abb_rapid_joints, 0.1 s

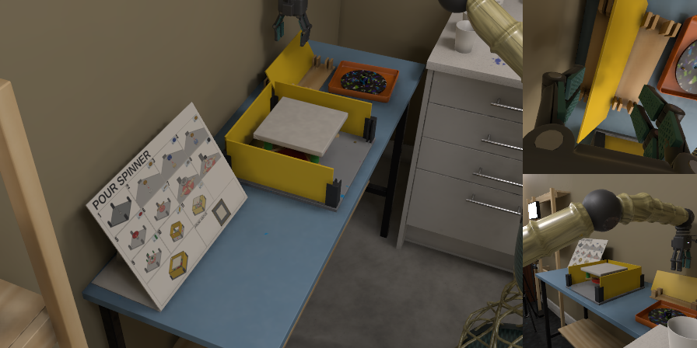R joints 121 27 33 44 -42 -85 -88, 972 -460 152, 0 0 -100, -100 3 0, 74. Torso joints 461. Base. Camera 331 1327 1173, 30 -71 -64, -92 -38 -1
MoveAbsJ [121.1,27.2,33.4,44.3,-42.0,-85.2,-87.6], vmax, fine, tool0;
g_MoveTo 73.6;
Set_torso [461.1];
Set_base [0.0,0.0,0.0];

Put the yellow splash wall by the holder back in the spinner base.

MoveAbsJ [121.1,27.3,33.3,44.7,-42.0,-84.8,-87.4], vmax, fine, tool0;
Set_base [-0.1,0.0,0.0];
